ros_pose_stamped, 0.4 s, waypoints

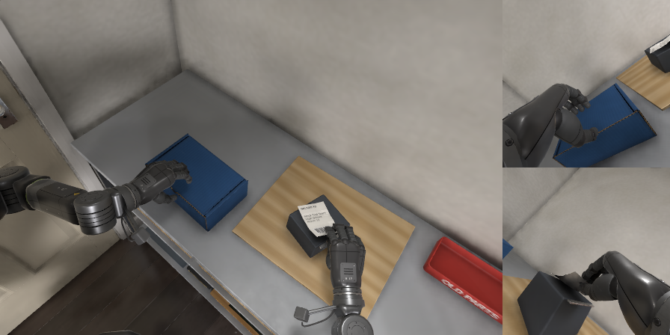R 712 -268 116, 67 55 -50, 39 31 87, 0, tips 15 43 124, 21 53 125, 5 54 125, -12 56 121, -27 50 109. L 552 88 134, 51 -1 -86, -86 2 -51, 42, tips 15 -19 124, 21 -75 125, 4 -75 125, -12 -76 121, -28 -77 110. Base. Camera 311 -314 856, 46 35 -81, 65 -76 4
right_pose: {position: {x: 0.7121, y: -0.2680, z: 0.1163}, orientation: {x: 0.371, y: 0.782, z: 0.454, w: 0.213}}
right_gripper: {position: 0.0000}
right_thumb: {thumb_x: 0.0154, thumb_y: 0.0435, thumb_z: 0.1243}
right_index: {index_x: 0.0214, index_y: 0.0534, index_z: 0.1255}
right_middle: {middle_x: 0.0046, middle_y: 0.0544, middle_z: 0.1252}
right_ring: {ring_x: -0.0119, ring_y: 0.0563, ring_z: 0.1210}
right_little: {little_x: -0.0272, little_y: 0.0497, little_z: 0.1095}
left_pose: {position: {x: 0.5522, y: 0.0882, z: 0.1341}, orientation: {x: -0.676, y: 0.689, z: -0.186, w: 0.185}}
left_gripper: {position: 0.0415}
left_thumb: {thumb_x: 0.0154, thumb_y: -0.0186, thumb_z: 0.1240}
left_index: {index_x: 0.0213, index_y: -0.0748, index_z: 0.1255}
left_middle: {middle_x: 0.0043, middle_y: -0.0755, middle_z: 0.1249}
left_ring: {ring_x: -0.0122, ring_y: -0.0755, ring_z: 0.1213}
left_little: {little_x: -0.0280, little_y: -0.0773, little_z: 0.1097}
base: {forward: 0.0000, left: 0.0000, turn_left: 0.000}

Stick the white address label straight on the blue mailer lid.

right_pose: {position: {x: 0.7140, y: -0.2478, z: 0.1841}, orientation: {x: 0.362, y: 0.785, z: 0.456, w: 0.213}}
right_thumb: {thumb_x: 0.0175, thumb_y: 0.0584, thumb_z: 0.1188}
right_index: {index_x: 0.0201, index_y: 0.0413, index_z: 0.1204}
right_middle: {middle_x: 0.0048, middle_y: 0.0478, middle_z: 0.1221}
right_ring: {ring_x: -0.0120, ring_y: 0.0560, ring_z: 0.1210}
right_little: {little_x: -0.0272, little_y: 0.0496, little_z: 0.1095}
left_pose: {position: {x: 0.5845, y: 0.1451, z: 0.1468}, orientation: {x: -0.675, y: 0.699, z: -0.168, w: 0.162}}
left_gripper: {position: 0.0411}
left_thumb: {thumb_x: 0.0154, thumb_y: -0.0182, thumb_z: 0.1245}
left_index: {index_x: 0.0213, index_y: -0.0748, index_z: 0.1254}
left_middle: {middle_x: 0.0043, middle_y: -0.0748, middle_z: 0.1248}
left_ring: {ring_x: -0.0121, ring_y: -0.0754, ring_z: 0.1213}
left_little: {little_x: -0.0280, little_y: -0.0775, little_z: 0.1097}
